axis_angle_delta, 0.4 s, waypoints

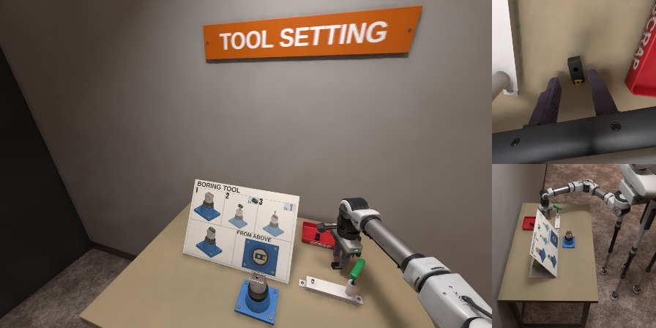R 752 -310 52, 1 -1 -100, 99 11 0, 36. Base. Camera 262 5 640, 91 5 -41, 5 -100 0

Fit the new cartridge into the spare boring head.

position: 0.4 0.0 -3.1; rotation: 0.02 0.03 -1.00 0.2
base: 0.0 0.0 0.0
